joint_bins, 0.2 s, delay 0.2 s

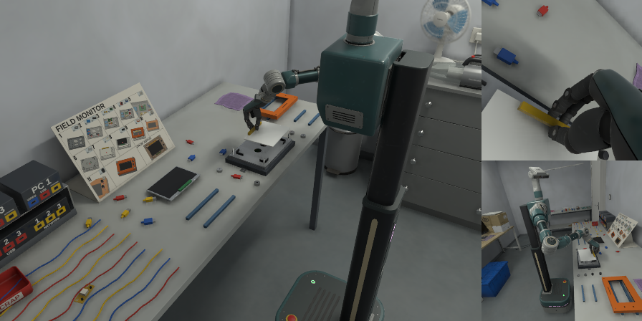R joints 29 55 -51 113 33 -69 52, 482 -201 896, -13 0 -99, 99 0 -13, 4, tips 15 36 125, 25 55 126, 6 56 126, -10 42 56, -22 42 51. Torso joints 801. Base. Camera -233 1048 1715, 44 -70 -57, -85 -52 -2

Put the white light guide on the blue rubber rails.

124 149 128 123 143 150 120 0 128 128 128 128 128 128 128 128 128 128 128 128 128 128 128 128 128 128 128
